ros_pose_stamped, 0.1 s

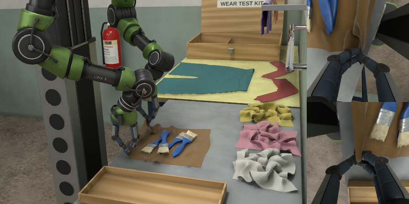R 154 -141 839, 2 0 -100, 99 12 2, 0, tips 0 -6 146, 12 5 148, -12 1 146. L 147 103 852, 5 0 -100, -99 -11 -5, 0, tips 0 5 146, 12 -5 147, -12 -5 148. Base. Camera 628 -1185 1405, -32 89 -34, 95 32 -5
right_pose: {position: {x: 0.1545, y: -0.1414, z: 0.8389}, orientation: {x: 0.665, y: 0.747, z: 0.007, w: 0.008}}
right_gripper: {position: 0.0000}
right_thumb: {thumb_x: 0.0000, thumb_y: -0.0062, thumb_z: 0.1460}
right_index: {index_x: 0.0115, index_y: 0.0053, index_z: 0.1480}
right_middle: {middle_x: -0.0115, middle_y: 0.0011, middle_z: 0.1465}
left_pose: {position: {x: 0.1467, y: 0.1031, z: 0.8515}, orientation: {x: -0.746, y: 0.666, z: -0.018, w: 0.018}}
left_gripper: {position: 0.0000}
left_thumb: {thumb_x: 0.0000, thumb_y: 0.0054, thumb_z: 0.1459}
left_index: {index_x: 0.0115, index_y: -0.0045, index_z: 0.1471}
left_middle: {middle_x: -0.0115, middle_y: -0.0048, middle_z: 0.1476}
base: {forward: 0.0000, left: 0.0000, turn_left: 0.000}

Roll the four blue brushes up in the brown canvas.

right_pose: {position: {x: 0.1629, y: -0.1425, z: 0.8467}, orientation: {x: 0.670, y: 0.742, z: 0.014, w: 0.016}}
right_thumb: {thumb_x: 0.0000, thumb_y: 0.0172, thumb_z: 0.1328}
right_index: {index_x: 0.0115, index_y: -0.0158, index_z: 0.1373}
right_middle: {middle_x: -0.0115, middle_y: -0.0154, middle_z: 0.1376}
left_pose: {position: {x: 0.1566, y: 0.1047, z: 0.8663}, orientation: {x: -0.741, y: 0.670, z: -0.032, w: 0.031}}
left_thumb: {thumb_x: 0.0000, thumb_y: -0.0178, thumb_z: 0.1323}
left_index: {index_x: 0.0115, index_y: 0.0142, index_z: 0.1374}
left_middle: {middle_x: -0.0115, middle_y: 0.0148, middle_z: 0.1377}
base: {forward: 0.0002, left: 0.0000, turn_left: 0.000}
